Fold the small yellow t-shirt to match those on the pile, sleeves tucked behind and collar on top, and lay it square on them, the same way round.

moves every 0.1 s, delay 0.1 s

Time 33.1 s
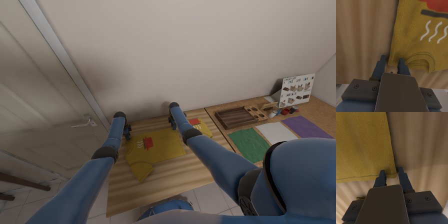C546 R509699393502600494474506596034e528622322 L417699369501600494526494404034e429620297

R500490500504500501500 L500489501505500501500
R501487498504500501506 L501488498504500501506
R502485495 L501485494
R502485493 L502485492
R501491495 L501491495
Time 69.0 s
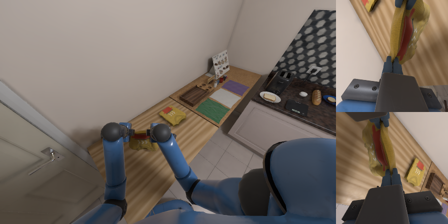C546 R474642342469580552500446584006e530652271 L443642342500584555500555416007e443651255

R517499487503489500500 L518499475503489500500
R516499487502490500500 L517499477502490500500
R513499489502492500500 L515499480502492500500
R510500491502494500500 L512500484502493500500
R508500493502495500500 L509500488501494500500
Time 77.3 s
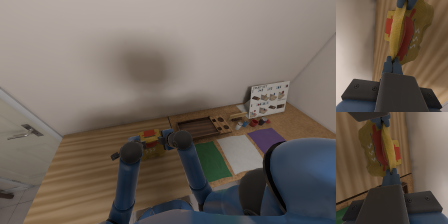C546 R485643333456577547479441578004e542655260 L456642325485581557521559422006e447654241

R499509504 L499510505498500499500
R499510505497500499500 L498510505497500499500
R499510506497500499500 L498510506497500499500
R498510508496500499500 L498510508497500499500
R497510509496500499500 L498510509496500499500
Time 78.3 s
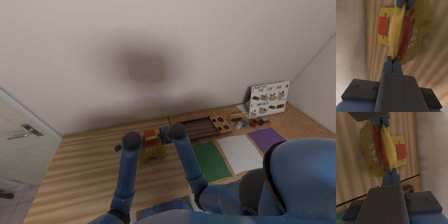C546 R483654342459584536478453585004e539654266 L453654334488588545522547414006e447653247

R497511514494500499500 L496510514494500499500
R497511513494500499500 L497511514494500499500
R497511514494500498500 L497512514494500498500
R496512514494500498500 L496512514494500498500
R496512514494500498500 L496512513494500499500
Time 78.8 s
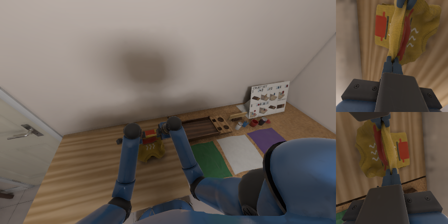C546 R481660350461589526477464590004e535652275 L451660342491593535523536410006e447650256

R496512514494500498500 L496512513494500499500
R497512514494500499500 L496511514494500498500
R497512514494500499500 L497512514494500498500
R497512515494500498500 L497512514494500498500
R497512514494500498500 L497512514494500498500
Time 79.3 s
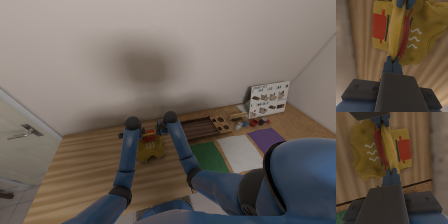C546 R479667358464592515476475594004e532649284 L449668350494597524524524406006e446647264

R496512514494500499500 L496512514494500499500
R496512514495500499500 L496512514495500499500
R497512513495500498500 L497512513495500499500
R497511513495500498500 L497512513495500499500
R497511513495500499500 L496511513495499498500
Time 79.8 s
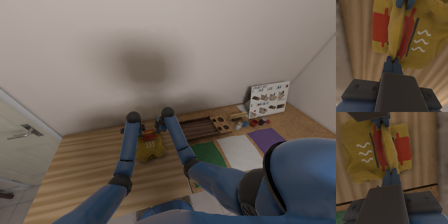C546 R477675367467594504475487596004e528644295 L447675359497599512524513404006e445641276

R497511512495501499500 L496511512495499498500
R497511512495501499500 L497511512496500499500
R497511512496500499500 L498511512496500499500
R498511511497500499500 L497510511496500499500
R498510510497500499500 L497509510497500499500
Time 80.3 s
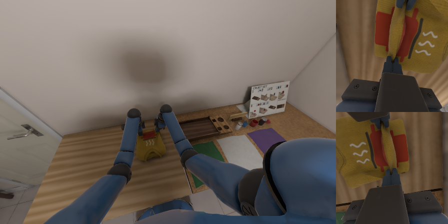C546 R475681373469595497475495597004e525639302 L446681365499600504525504403006e444635283

R497509510497500499500 L497509510497500499500
R497508510497500499500 L498509510497500499500
R498508510497500499500 L498508509497500499500
R498507509497500499500 L498507508497500500500
R498507508497500499500 L498507508498500500500
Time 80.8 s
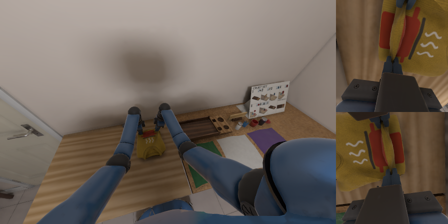C546 R474686378471595491475502597004e523632309 L444686371501600498525498403006e443628291

R498506507 L498506508498500499500
R499505506499500500500 L498505506498500499500
R500503504499500500500 L499502503
hold
hold
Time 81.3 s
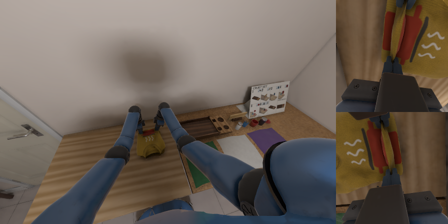C546 R473689381471595488475505597004e521627315 L443689374502600495525495403006e442621297

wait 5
L500500500
hold
hold
hold
hold
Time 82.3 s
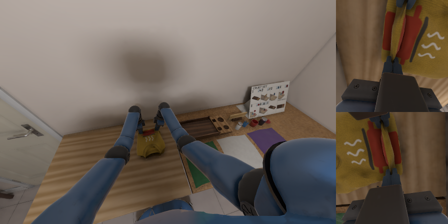C546 R473689382471595488475505597004e521627315 L443689374501600495525495403006e442621297

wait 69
R499501501 L499501501
R498502503 L498503503
R498502504 L498503505
R499503505 L498502505
R499502505 L499501504
R499501503500500500528 L499501503500500500526
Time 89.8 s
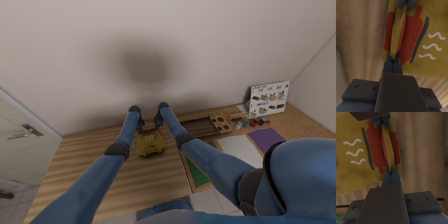C546 R472690383471595488475505597004e520624317 L442690376502600495525495403006e442617300

R499500503501500500500 L499501502501500501500
R499500504502500500500 L499500503502500501500
R499500504502500501500 L499500504
R499499504502500501500 L499500504502500500500
R499499504502500500500 L499499504503500501500
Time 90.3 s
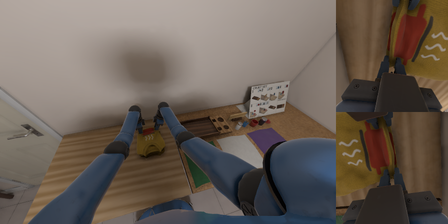C546 R472690386470595490475503597029e519623318 L442690378501600497525497403032e442616301

R499499504502500500500 L499499504
R499497503503500501500 L500497504502500500500
R500496503503500501504 L499496503503500500504
R500495502 L499494502502500501500
R499492502502501500508 L500492502502500501508
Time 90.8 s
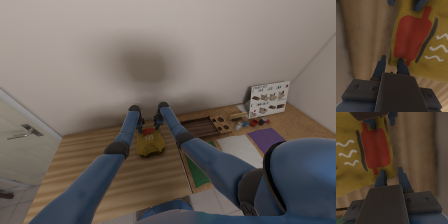C546 R471690387470595494475498597032e520624318 L441690380500600501525501403032e442617300

R499489501502501501500 L500490502502500501500
R500487500502500501514 L500487500502500501506
R501484499502500500500 L500483499503500500500
R500480498503500500500 L500481497503500500500
R501478496503500501500 L501479496503500501500
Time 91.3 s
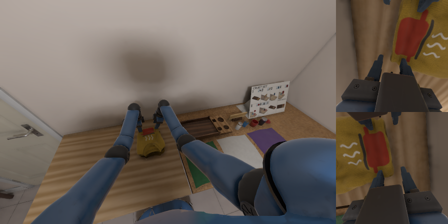C546 R471683388469595498476494597046e520626315 L441683380499600506525506403046e442621297

R502480494503500501500 L502479494503500501500
R501487495502500501500 L501487496
R500496498
hold
L500500501
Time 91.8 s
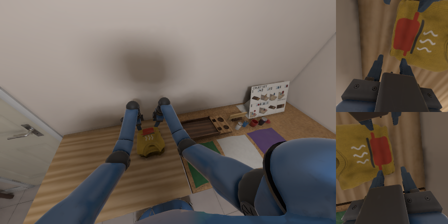C546 R471675386467594502476490596046e521630312 L442675379497599510525510404046e442625294

hold
hold
R500499499 L500499498
hold
hold
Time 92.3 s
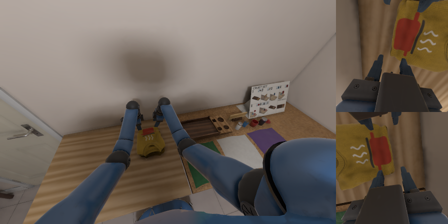C546 R471675386467595502476490596046e522630312 L442675378498600510525510404046e442625293

R499499500
hold
hold
R506495495502500499500 L497494493502500501500
R513490490504500498500 L494490486503500501500
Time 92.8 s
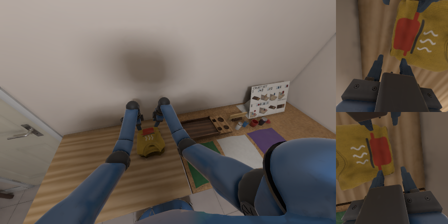C546 R471675386467595502476490596046e521630312 L442675378498600509525510404046e442626293

R517488486504501497500 L492488481503500501500
R518487485505501497500 L491487478504500501500
R520487485505501497500 L490487476504500501500
R522488484505501497500 L489487475504500501500
R523488482506501496500 L488487474505500501500
